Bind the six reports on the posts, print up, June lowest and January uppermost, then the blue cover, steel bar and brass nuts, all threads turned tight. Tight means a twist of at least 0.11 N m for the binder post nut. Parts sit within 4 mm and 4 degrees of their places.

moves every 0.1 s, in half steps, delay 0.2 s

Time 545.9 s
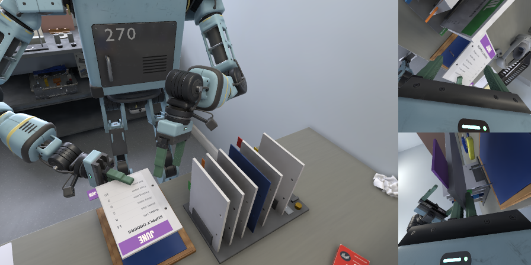C537 R457634362594505465497600506007e342597406 L482618362485589457465455418097e527597448

R494524489497504499500 L467512515
R494518489
R497512495
hold
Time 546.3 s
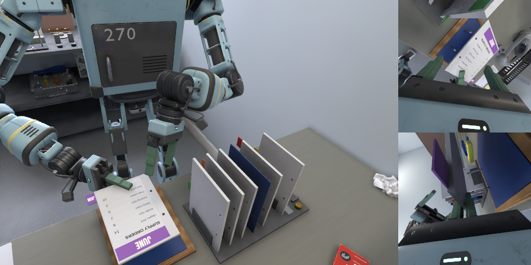C537 R456638360593504463497600504007e344598406 L476620365484589457466454418097e525599449

L500500500
hold
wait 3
R515498508499502498500 L522478507496506484460
R530498514 L544454515492514468460
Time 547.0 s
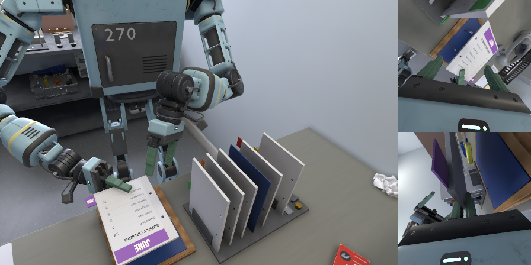C537 R456639359593504463497600504007e344598406 L476620365484589457466454418097e525599449

R524500512500502500500 L566436522489522454460
R509504504 L581430526491526444460
R500504500 L592434525493528438460
R500506500 L596448520495528437473
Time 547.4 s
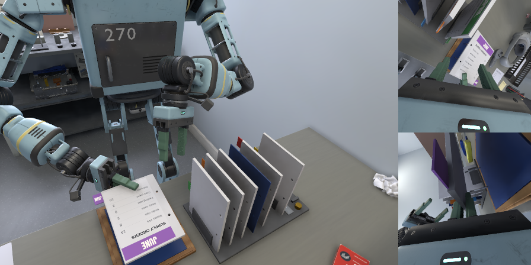C537 R460639362592505462497600505007e347601409 L492605370510586450437467430045e536591446

R500508500 L591472514496526444500
R500510500 L579492509496524453500
R500516500 L564506505495518464500
R500518500 L547512503494512476500
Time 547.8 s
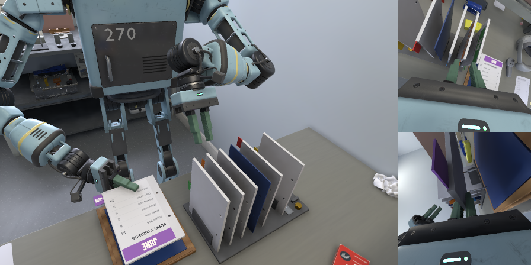C537 R460641362592504462497600505007e347602408 L508601373531577444418492443026e550581449

R500518500 L526510502496506488500
R500518500 L507504501498502496500
R500522500
R500518500
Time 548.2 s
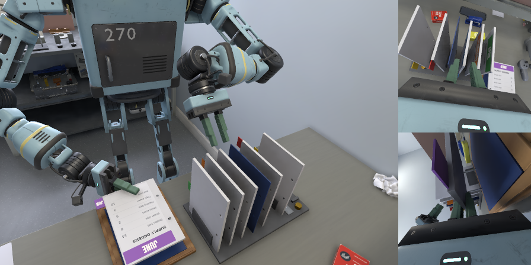C537 R460646361592504462497600505007e349602408 L515602373536571439414500449026e555580453

R500510500
R500502500
R500502500 L500500500
hold
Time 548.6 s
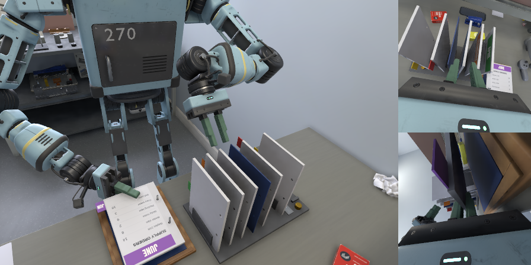C537 R460648361592505462496600505007e350603408 L515602373536571439414500449026e554580453

hold
R500500500498500496540 L514524479
R500500500498500496540 L525548458
R500502500499500498540 L526552455
L522542464498500501500
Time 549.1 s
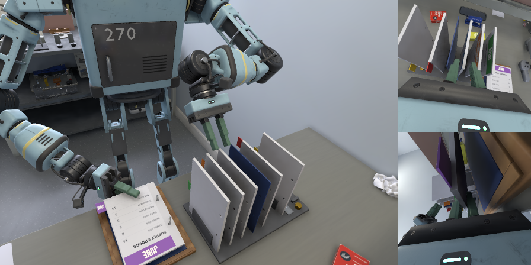C537 R460647361592505462497600504026e351603408 L517607369536571440414500448026e554580453

L516530474
R496502502 L510520484500500500474
R483502507 L503510492
R464502514
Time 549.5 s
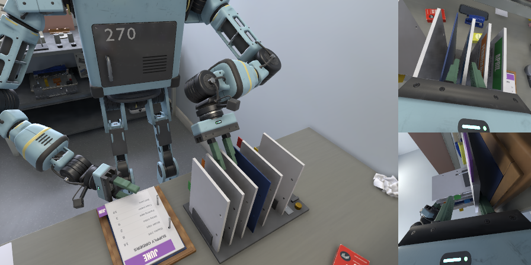C537 R460647362592504462497600504052e350603408 L521615362536571440414499448012e553582453

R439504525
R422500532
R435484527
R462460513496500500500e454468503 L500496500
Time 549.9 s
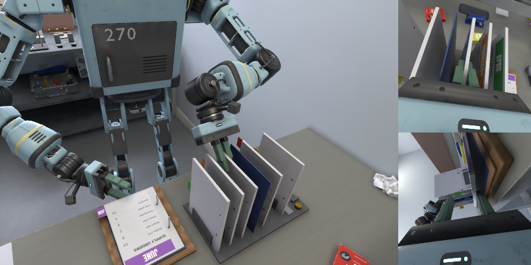C537 R449648366592504462497600504052e341600411 L521615362536571439414499448007e553582453

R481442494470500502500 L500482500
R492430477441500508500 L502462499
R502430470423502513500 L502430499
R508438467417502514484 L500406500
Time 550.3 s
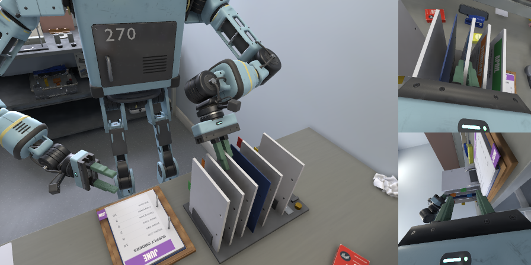C537 R444636366592498461494598482052e334594412 L521611362536571439414499448007e553580452

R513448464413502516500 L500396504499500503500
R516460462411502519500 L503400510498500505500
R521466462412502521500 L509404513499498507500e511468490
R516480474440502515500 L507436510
